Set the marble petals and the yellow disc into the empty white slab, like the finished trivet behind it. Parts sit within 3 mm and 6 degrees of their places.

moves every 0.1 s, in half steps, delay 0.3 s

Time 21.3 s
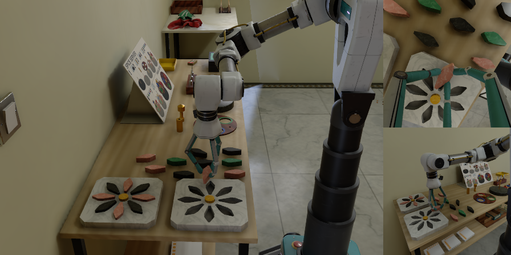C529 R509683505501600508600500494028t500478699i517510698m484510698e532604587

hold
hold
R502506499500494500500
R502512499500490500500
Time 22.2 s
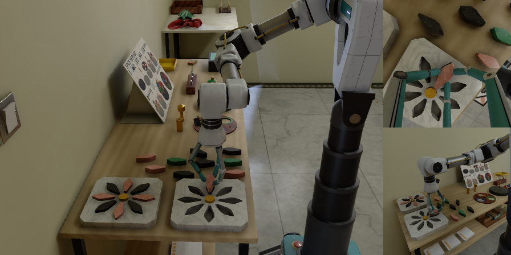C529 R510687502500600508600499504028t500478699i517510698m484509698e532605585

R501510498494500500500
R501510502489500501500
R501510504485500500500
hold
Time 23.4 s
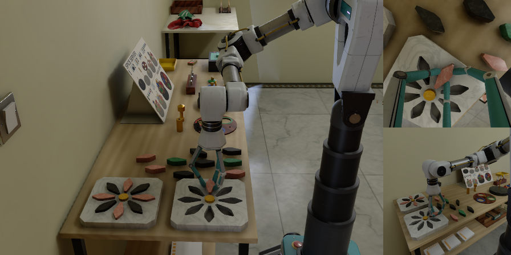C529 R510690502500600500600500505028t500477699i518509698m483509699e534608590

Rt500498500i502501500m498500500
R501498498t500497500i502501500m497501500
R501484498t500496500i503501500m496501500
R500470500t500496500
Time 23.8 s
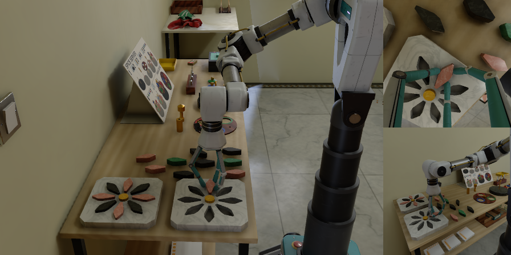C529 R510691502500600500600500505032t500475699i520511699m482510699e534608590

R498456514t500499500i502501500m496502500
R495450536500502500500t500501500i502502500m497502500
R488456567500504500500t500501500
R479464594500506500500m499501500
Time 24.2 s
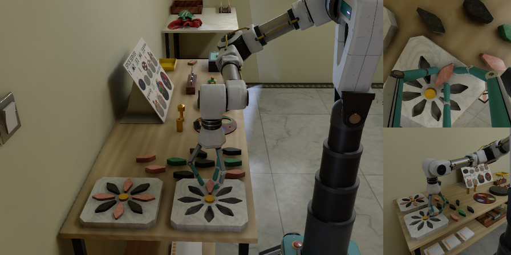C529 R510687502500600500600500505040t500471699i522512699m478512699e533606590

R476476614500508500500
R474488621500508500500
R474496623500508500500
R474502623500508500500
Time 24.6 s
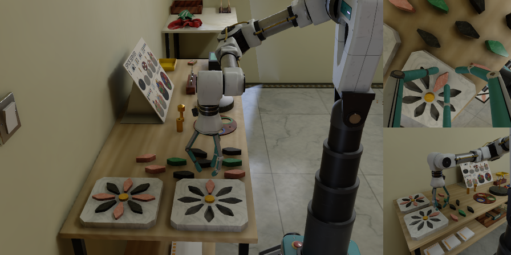C529 R507681515499600500600501502043t500472699i524514699m476513699e535603603

R474508621
R474514621502508499500
R476518614
R479522602502506501500
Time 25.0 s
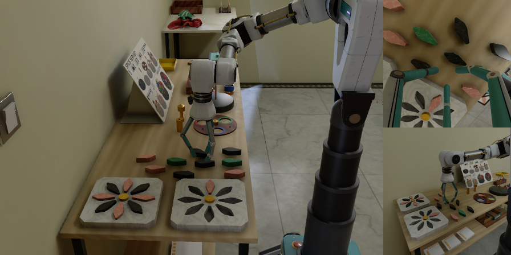C529 R503681535500600499600500498043t500472699i524514699m476513699e541600619

R483526580500506500500
R489526557
R494518531
hold
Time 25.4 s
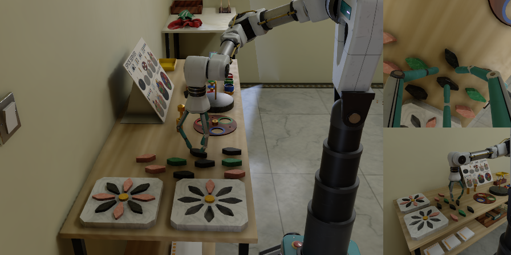C529 R499685553500600500600500494043t500472699i524514699m476513699e547598629

R499502504
hold
hold
hold
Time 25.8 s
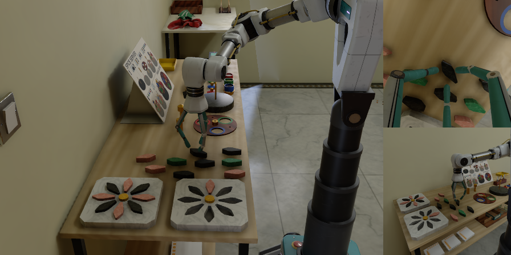C529 R498688557500600500600500493043t500472699i524514699m476513699e549599631

R502512499
R502524499
R502532499
R503530497e501508496
R503522497
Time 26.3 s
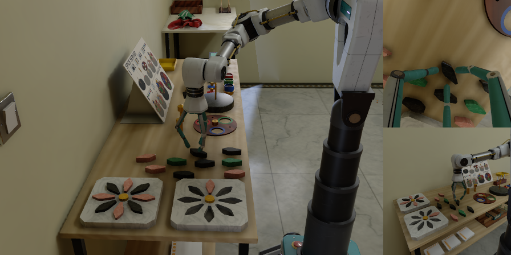C529 R498689557500600500600500493043t500472699i524514699m476513699e549599631

hold
hold
hold
hold
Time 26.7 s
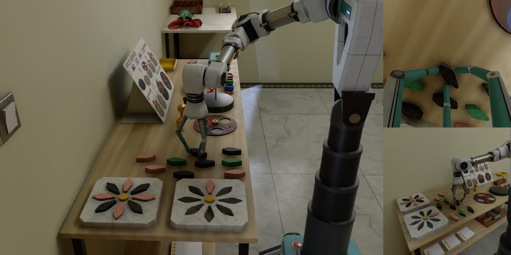C529 R498693557500600500600500493043t500472699i524514699m476513699e549601630

Rt500504500i497498500m503499500
hold
Rt500504501i497498501m503498501
Rt500504501i497498501m503498501
Rt500505500i496498500m504498500
Rt500506500i495497500m505498500
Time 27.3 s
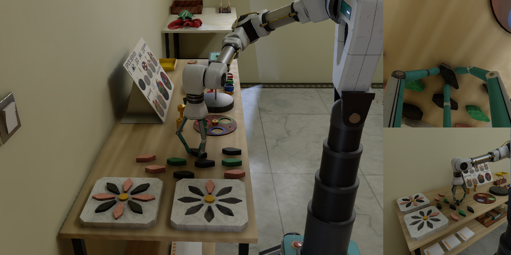C529 R498694557500600500600500493037t500476699i521512699m478512699e549601630

Rt500501500i499500500m501500500
Rt500507498i491494497m508496498
Rt500513495i483489493m516491494
Rt500518493i477486490m522488491
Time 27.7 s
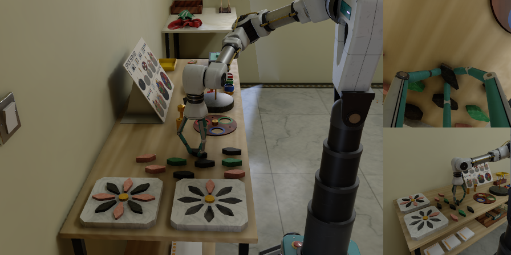C529 R498694557500600500600500493031t500479700i520512700m481511700e549601630

R501490498t500516494m520490492
R501476498i477485491m519493494
R504462491502508501500t500513496i479484491m519495494
R511450476502522501500
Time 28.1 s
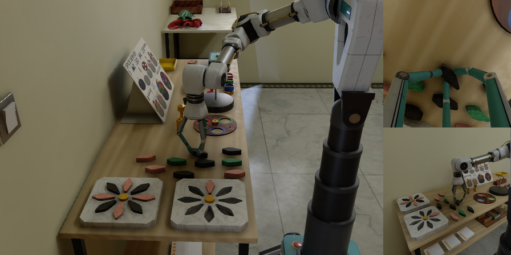C529 R498694557500600500600500493025t500483698i519513700m484507698e549601630

R519448451500542500500
R527452429500560500500i478484491m519496494
R534462412502574501500
R538472404501582502500
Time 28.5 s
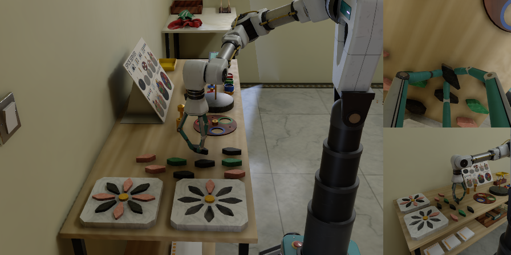C529 R499687554500600500599500483025t500483698i520512700m485508698e548599630

R539480401503586503500
R539484401503588503500
R539488401504588501500
R537490400504588501500
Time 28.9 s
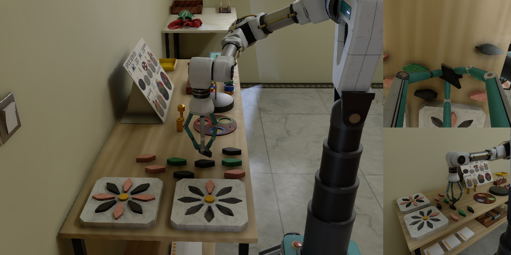C529 R504682540499600501583501444026t500483698i521512700m486509698e545604621

R537494400504588499500m518496494
R537496400504588499500
R539498401504586499500e485526409
R536502402504586499500t501512496i475485490e482514412
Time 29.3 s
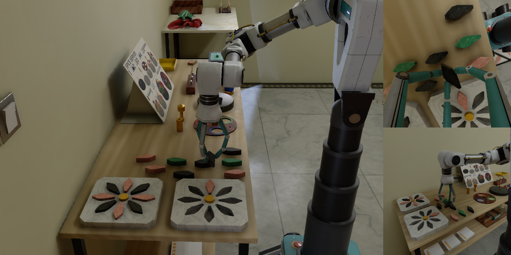C529 R510681525500600504547503412026t500483698i521511700m486509698e542612608

R538506404504584499500e480502418
R534508412504580499500t501512497m517496494e481498425
R529512423502568499500e490502435
R522516440502554499500
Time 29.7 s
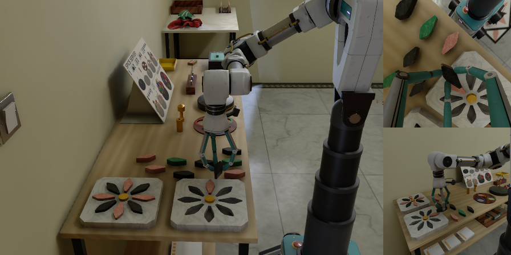C529 R516681509503600506502506400026t500483698i522511700m486509698e539615593

R515516458500538500500
R510512478t501511497i474486490m516497495
hold
hold
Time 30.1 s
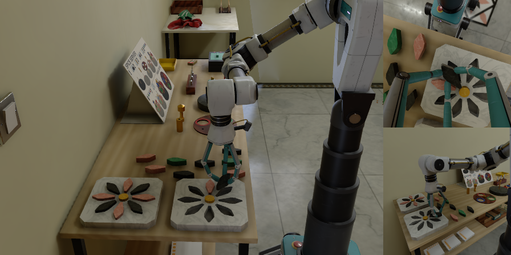C529 R520684499506600506469507405026t500483698i522511700m486509698e538616583

hold
hold
R501500502500508500500
R503504505500516500500
R503508505500516500500
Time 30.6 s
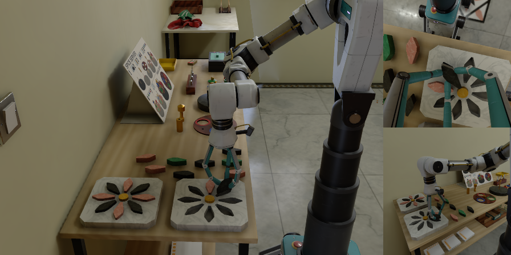C529 R520685497505600505465507407026t500484698i521512700m486510698e539617582

R502508501
R502510499
R501512498t501510497m517498495
R499512496
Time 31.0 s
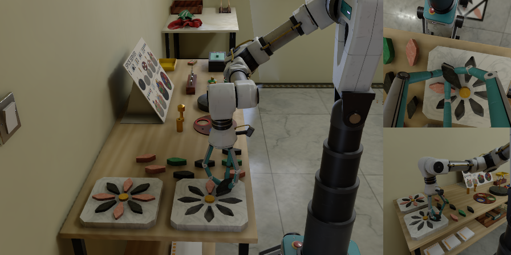C529 R520686498506600505459507409026t500484698i521512700m486510698e540619583

R497510495
R499510496499500504500
R503510497497500505500
R506510502494500509500
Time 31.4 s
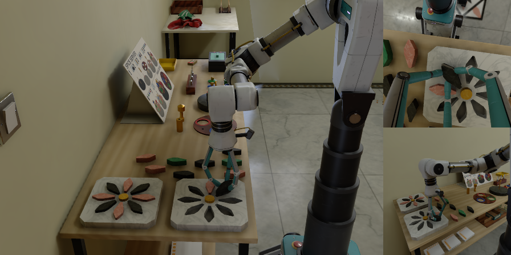C529 R520688498506600505458507410026t500484698i521512700m486510698e540619583

R506508502491500510500
R504506501494500509500
hold
R502500499t501510497i473485489m517498495
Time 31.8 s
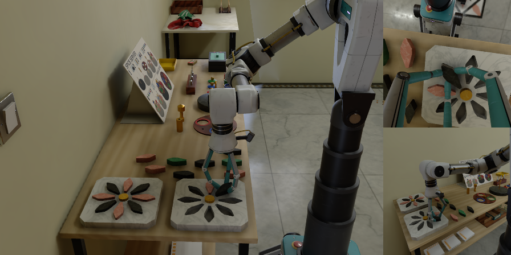C529 R520690498503600503458504409026t500484698i521512700m486510698e542621585

hold
hold
hold
hold
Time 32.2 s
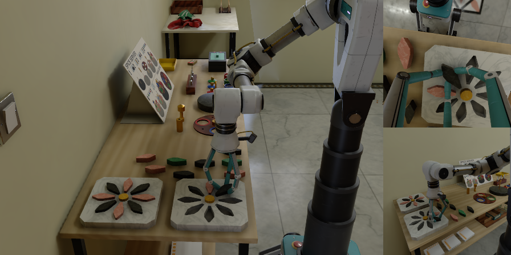C529 R520690498500600500458500409026t500484698i521512700m486510698e542621587

R502500499
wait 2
R502502499t501505499i486492496m509499498
Rt500499500i500500501m501500500
R502504499i501500500m499500500
Rt500499500i502501500m499501500
Rt500498500i502501500m499502500
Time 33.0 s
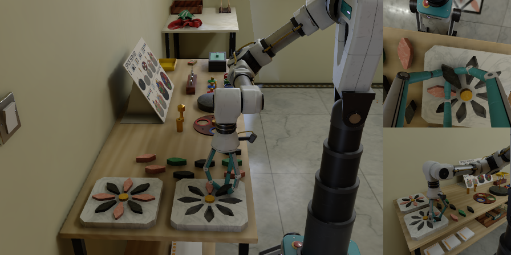C529 R520690498500600500458500409027t500483699i521512700m485510699e543621587

R502500499t500497500i503502501m498502500
R502488499t500491500i506504501m493505500
R501472502i507504500m491505500
R504456518500498500500m494503500
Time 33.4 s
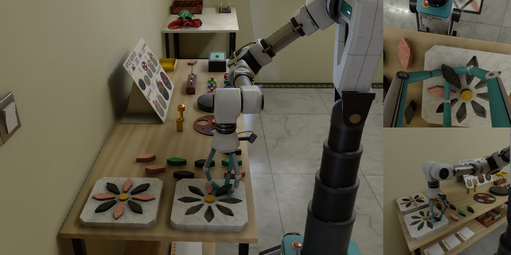C529 R520691498500600500458500409031t500480699i522513699m483510699e543621587

R506448541500496500500i499499500m498500501
R511454575500492500500i496497500m500499500
R516464604500488500500
R519478623500486500500t500500501
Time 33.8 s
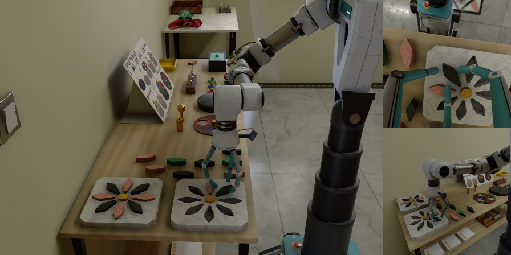C529 R521686499500600500458500409048t500472699i529517699m475515699e542620589

R521488632502486501500
R522498634502486501500e544472630
R522502634502486501500
R522508634500484500500
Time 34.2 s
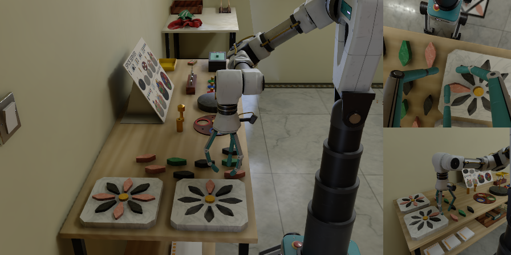C529 R523681516500600499464499407044t500472699i525514699m475514699e546617607

R521512630501484498500
R521518624501486498500
R518522610502488499500
R516526587502490501500
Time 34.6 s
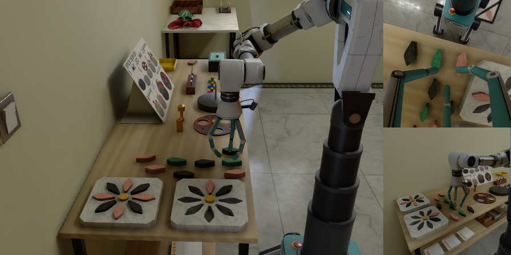C529 R526682538499600499472499404044t500472700i525514699m475514699e555612628

R510526563
R507518537
R504510516500498500500
hold
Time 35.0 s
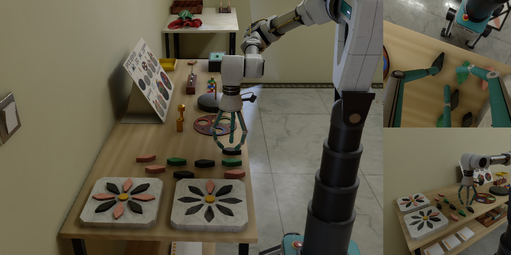C529 R529686555500600500478500402044t500472700i525514699m475514699e565609640

hold
hold
R501510496
R501522496
